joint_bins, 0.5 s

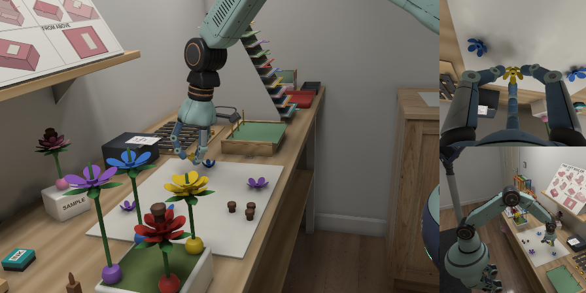R joints 16 43 86 15 33 -104, 584 -151 870, 21 5 -98, 24 97 10, 29, tips 0 -23 146, 21 12 146, -18 11 146. Torso joints 284. Base. Camera 191 677 1236, 34 -87 -36, -94 -33 -7

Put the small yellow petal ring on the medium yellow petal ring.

96 91 167 89 125 238 50 128 128 128 128 128 128 128 128 128 128 128 128 128
